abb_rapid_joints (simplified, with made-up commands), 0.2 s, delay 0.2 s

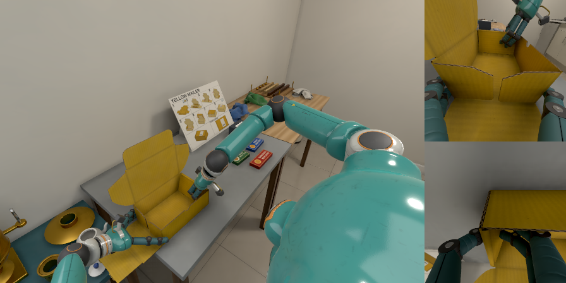R joints 97 50 -92 111 55 -73 0, 519 -112 50, 44 -7 -90, -2 100 -9, 16, tips 0 -18 144, 12 18 145, -12 13 145. L joints 62 47 -55 62 142 -62 -7, 550 101 31, -1 -93 -38, -100 0 3, 126, tips 0 87 139, 12 -84 141, -12 -82 143. Torso joints 446. Base. Camera 91 332 679, 53 -65 -54, -77 -64 2
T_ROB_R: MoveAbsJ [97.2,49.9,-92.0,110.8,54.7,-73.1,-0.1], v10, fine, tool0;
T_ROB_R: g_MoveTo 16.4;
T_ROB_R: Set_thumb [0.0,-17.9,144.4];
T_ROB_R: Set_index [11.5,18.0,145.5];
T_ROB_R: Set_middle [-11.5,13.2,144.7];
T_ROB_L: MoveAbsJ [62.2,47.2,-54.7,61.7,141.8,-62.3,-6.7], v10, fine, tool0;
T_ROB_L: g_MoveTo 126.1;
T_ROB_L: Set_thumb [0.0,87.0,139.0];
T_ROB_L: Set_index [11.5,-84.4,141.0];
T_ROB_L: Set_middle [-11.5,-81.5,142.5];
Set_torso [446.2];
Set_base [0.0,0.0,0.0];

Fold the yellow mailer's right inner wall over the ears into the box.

T_ROB_R: MoveAbsJ [92.9,56.4,-88.8,113.5,53.5,-63.1,-0.1], v150, fine, tool0;
T_ROB_R: g_MoveTo 0.0;
T_ROB_R: Set_thumb [0.0,4.1,134.4];
T_ROB_R: Set_index [11.5,2.1,139.4];
T_ROB_R: Set_middle [-11.5,-0.4,139.2];
T_ROB_L: MoveAbsJ [62.1,47.2,-54.7,61.9,141.8,-61.9,-6.7], v10, fine, tool0;
T_ROB_L: Set_thumb [0.0,81.1,142.2];
T_ROB_L: Set_index [11.5,-78.8,143.7];
T_ROB_L: Set_middle [-11.5,-78.2,144.1];
Set_base [0.1,0.0,0.0];
